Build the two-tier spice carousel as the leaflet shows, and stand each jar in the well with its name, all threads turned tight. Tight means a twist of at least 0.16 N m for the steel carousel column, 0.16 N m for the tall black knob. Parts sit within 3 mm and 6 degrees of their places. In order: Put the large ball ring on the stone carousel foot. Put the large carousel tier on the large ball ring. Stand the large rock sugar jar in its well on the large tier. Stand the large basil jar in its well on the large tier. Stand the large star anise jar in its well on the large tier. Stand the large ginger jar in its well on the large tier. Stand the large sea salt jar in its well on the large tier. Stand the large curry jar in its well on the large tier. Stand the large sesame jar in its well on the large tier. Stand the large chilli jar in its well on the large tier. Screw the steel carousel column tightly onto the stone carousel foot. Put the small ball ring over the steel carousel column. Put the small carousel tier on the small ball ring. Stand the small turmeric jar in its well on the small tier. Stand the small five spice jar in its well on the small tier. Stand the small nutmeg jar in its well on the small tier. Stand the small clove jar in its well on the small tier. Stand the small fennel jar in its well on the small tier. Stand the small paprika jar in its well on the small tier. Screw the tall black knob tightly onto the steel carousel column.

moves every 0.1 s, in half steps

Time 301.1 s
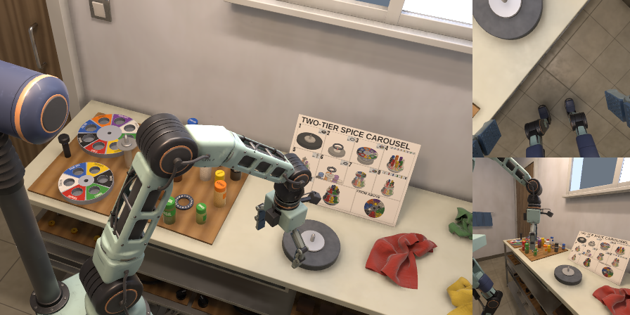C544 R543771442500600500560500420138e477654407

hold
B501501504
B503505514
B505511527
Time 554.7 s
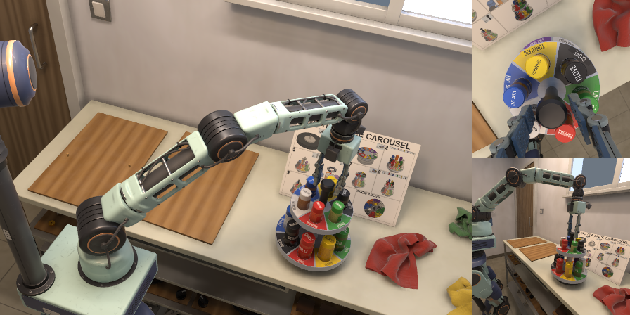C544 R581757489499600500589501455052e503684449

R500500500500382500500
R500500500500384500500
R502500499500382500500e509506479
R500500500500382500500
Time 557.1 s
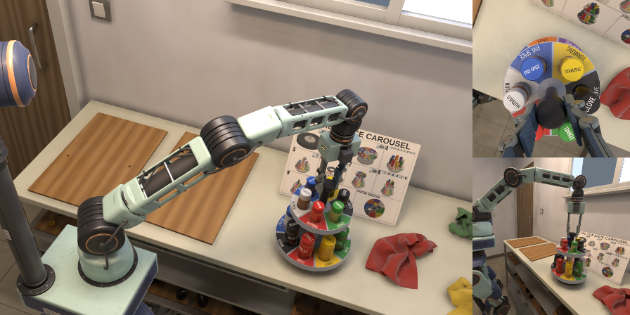C544 R581757489499600500597501525038e504685446

R501500502500616500500
R500498500500618500500
R500498500498620501500
R500498500498618501500
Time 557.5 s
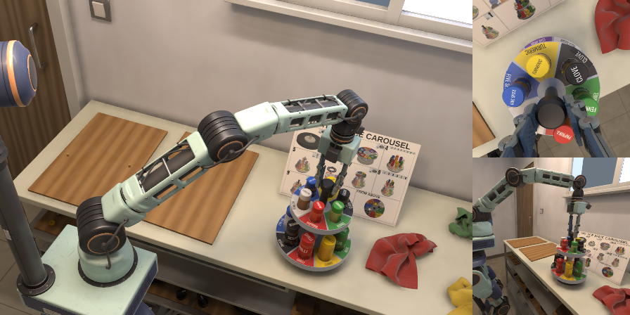C544 R581757489499600500579501439038e503684449

R500498500499616498500
R500498500499618498500
R500498500498618501500
R500498500498618501500e497502511
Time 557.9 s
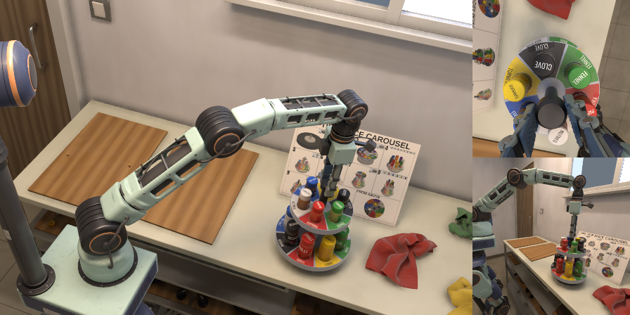C544 R581757489499600501513501401038e501683453

R500498500498616499500
R500498500498618499500
R500498500498618499500
R500498500500618500500
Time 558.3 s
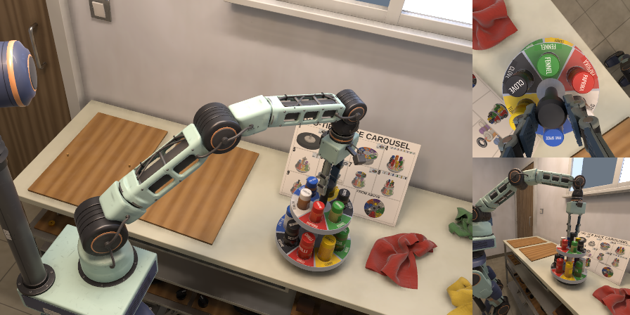C544 R581757489500600500423500436038e500683456

R500498500500616500500
R500498500500618500500
R500498500498618501500
R500498500498616501500
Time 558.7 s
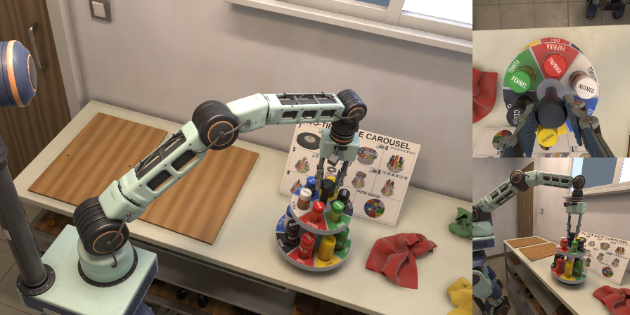C544 R581757489499600500402499520038e498684459

R500498500498618499500
R500498500499618498500
R500498500499616498500
R500498500499590498500
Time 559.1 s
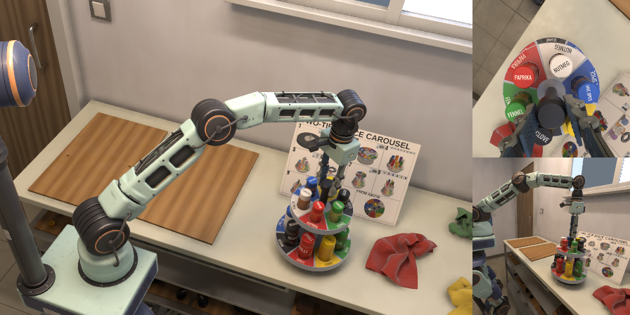C544 R581757489499600500452500588038e497685463

R500498500498544501500
hold
hold
R500498500499500498514
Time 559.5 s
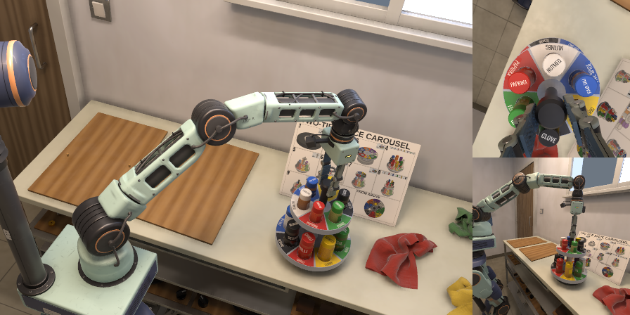C544 R581757489499600500462500592038e497686464

hold
hold
hold
R500502500500492500500
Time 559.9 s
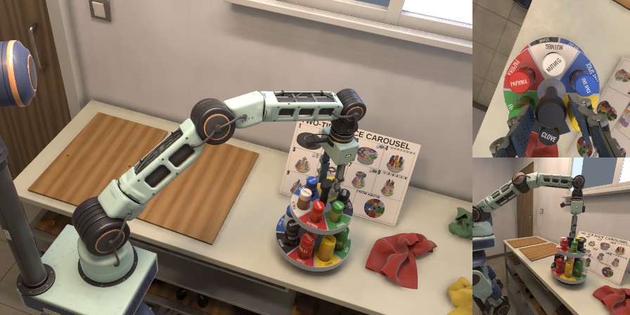C544 R581757489500600500461500592052e497685464

R498502501500450500500
R500500500500406500500
R500500500501386502500
R500500500501382502500
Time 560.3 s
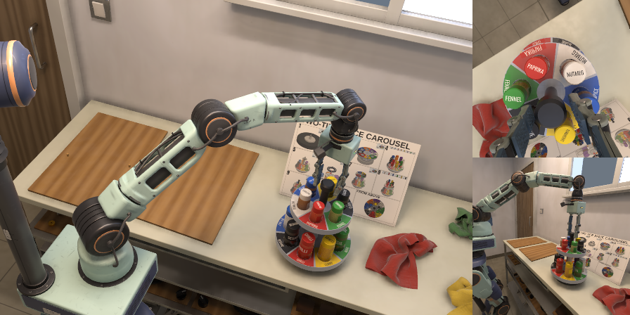C544 R581757489499600500411499545052e498684462

R500500500500382500500
R500500500500384500500
R500500500500384500500e508496477
R500500500501384502500
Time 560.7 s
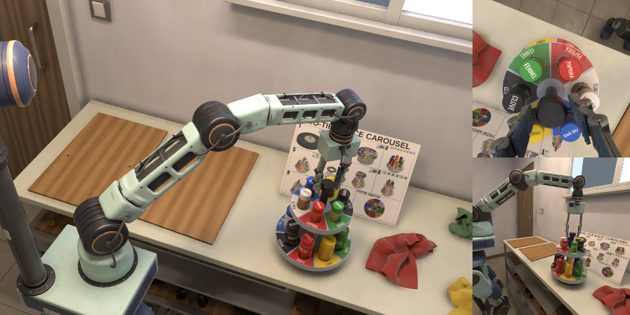C544 R581757489500600500405500469052e499684458

R499498498501382502500
R500500500500382500500
R500500500502382499500
R500500500501384502500
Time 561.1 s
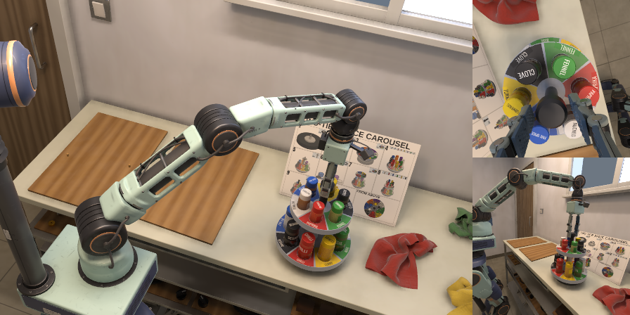C544 R581757489500600500476500403052e500683454

R500500500501382502500
R500502500500382500500
R500500500500382500500
R498500501500382500500
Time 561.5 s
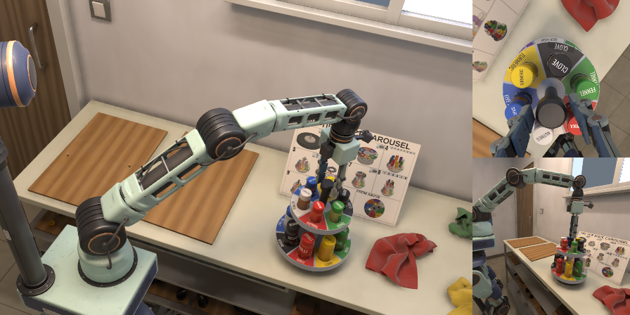C544 R581757489499600500560500420052e502684451

R500502500501384502500
R500500500501382502500
R500500500500384500500
R500500500500382500500
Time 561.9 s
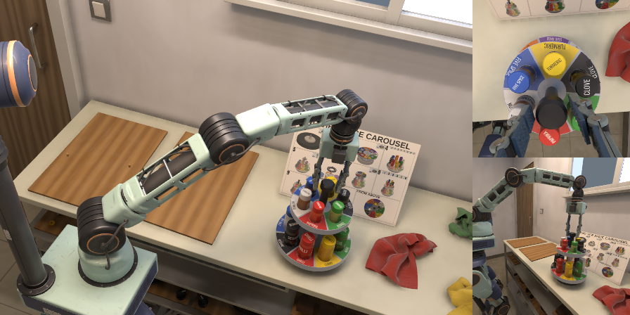C544 R581757489499600500599501487052e503684448

R500498500500384500500
R502500499500382500500e511506479
R500502500501384502500
R500502500501382502500
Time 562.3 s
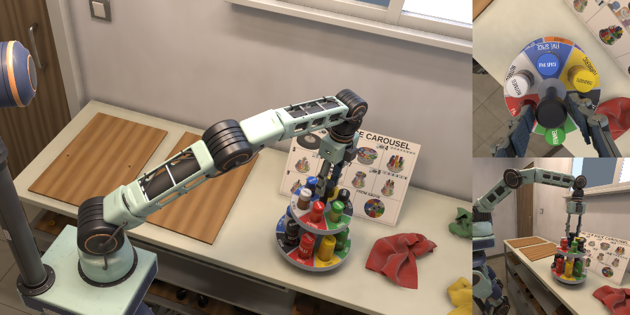C544 R581757488499600499564501577052e506686444

R500500500502382499500
R498500501502382499500
R500498500500382500500
R501500502500392500477
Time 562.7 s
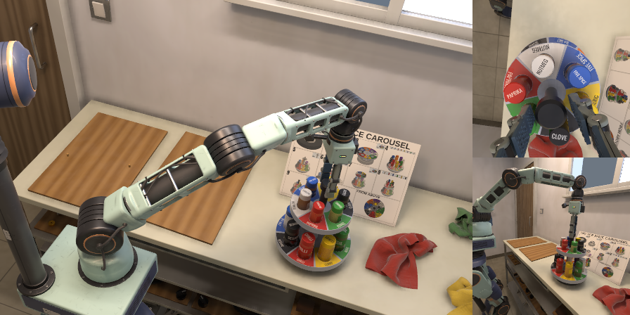C544 R581757489500600500480500598052e507687441

R500502500500432500500
hold
R500500500
R501500502500500500500
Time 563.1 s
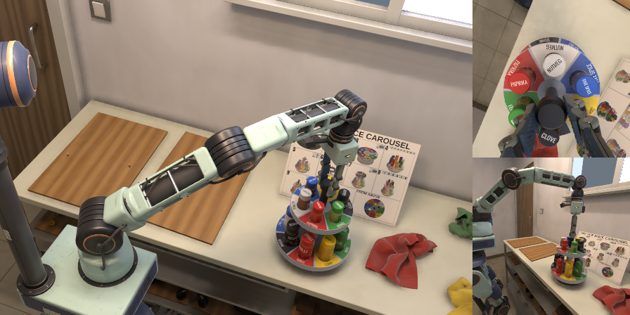C544 R581757489500600500461500592038e507687440

hold
R501500502500508500500
R500500500500550500500
R500500500500594500500
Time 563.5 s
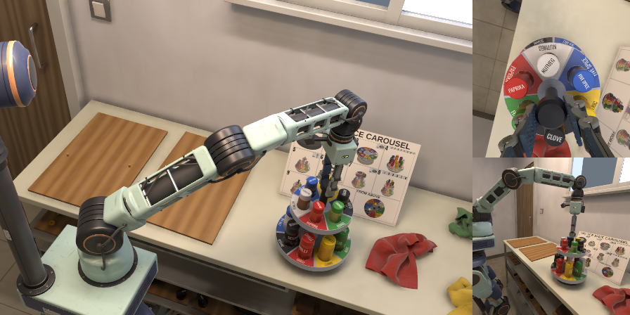C544 R581757489500600500486500599038e507687441

R501500502500612500500
R501500502500616500500
R500500500500614500500
R500500500500618500500
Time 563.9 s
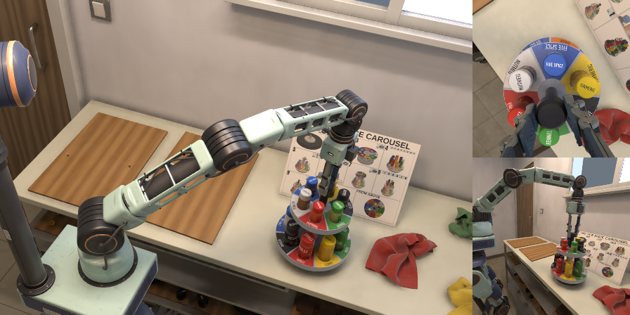C544 R581757489499600500559500581038e505685444

R500500500498616501500
R500500500498616501500
R500500500498616499500e494496510
R500500500498618501500
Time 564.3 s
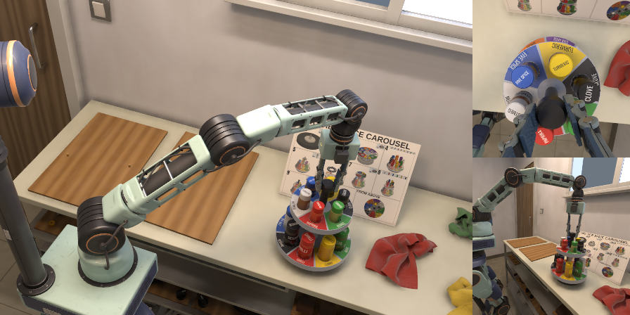C544 R581757489499600500600501495038e504684447

R500500500500614500500
R500500500499618498500
R500500500500616500500
R500500500498614501500
